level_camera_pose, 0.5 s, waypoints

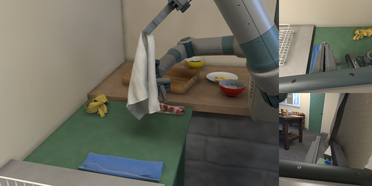R 60 462 1007, 7 4 -100, -100 0 -7, 30. L 25 191 1011, -70 71 7, 11 1 99, 2. Base. Camera 694, -2 39 92, 100 4 0
R515616502507504400400500493030 L506548503430571507511501599002 B500500500

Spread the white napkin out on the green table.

R515612501 L506548503429571507511501599000
